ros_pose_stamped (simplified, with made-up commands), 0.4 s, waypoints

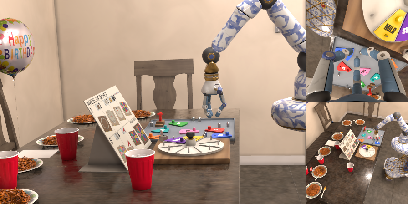R 483 88 888, 0 -2 -100, 99 -13 1, 24, tips 0 -20 146, 17 10 146, -17 10 146. Base. Camera 403 2193 1292, 16 -97 -16, -99 -15 -5
pose: {position: {x: 0.4826, y: 0.0883, z: 0.8878}, orientation: {x: 0.750, y: 0.661, z: -0.005, w: 0.010}}
gripper: {position: 0.0238}
thumb: {thumb_x: 0.0000, thumb_y: -0.0199, thumb_z: 0.1462}
index: {index_x: 0.0170, index_y: 0.0100, index_z: 0.1463}
middle: {middle_x: -0.0174, middle_y: 0.0097, middle_z: 0.1463}
base: {forward: 0.0000, left: 0.0000, turn_left: 0.000}

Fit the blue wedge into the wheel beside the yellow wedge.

pose: {position: {x: 0.4491, y: 0.0428, z: 0.8778}, orientation: {x: 0.932, y: 0.362, z: -0.003, w: 0.004}}
gripper: {position: 0.0239}
thumb: {thumb_x: 0.0000, thumb_y: -0.0191, thumb_z: 0.1462}
index: {index_x: 0.0162, index_y: 0.0095, index_z: 0.1464}
middle: {middle_x: -0.0171, middle_y: 0.0098, middle_z: 0.1463}
base: {forward: -0.0001, left: -0.0003, turn_left: 0.000}
